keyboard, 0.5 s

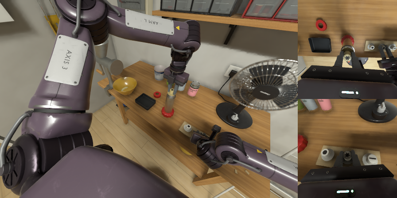R 287 535 236, 34 67 66, 89 1 -47, 24. L 128 367 408, 0 100 0, 72 0 -69, 24. Base. Camera 571, 0 73 69, 100 0 0

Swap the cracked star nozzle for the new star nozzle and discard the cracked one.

R> a12 r56 w12 q5 x3 L> a36 r27 w21 x3
